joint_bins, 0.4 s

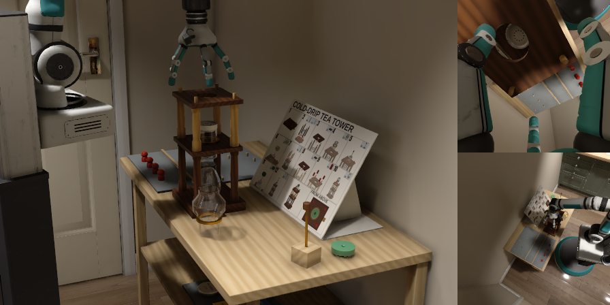R joints 12 -3 123 -2 59 -86, 443 -87 359, 0 -3 -100, 26 96 -3, 157, tips 0 -86 148, 88 -28 145, 51 71 147, -51 71 147, -87 -28 145. Torso joints 682. Base. Camera -581 -1522 715, 59 75 -31, 79 -62 0

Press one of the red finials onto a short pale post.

127 127 128 128 129 129 255 128 132 127 126 129 128 126 126 128 130 126 128 130 129 128 128 128 128 128
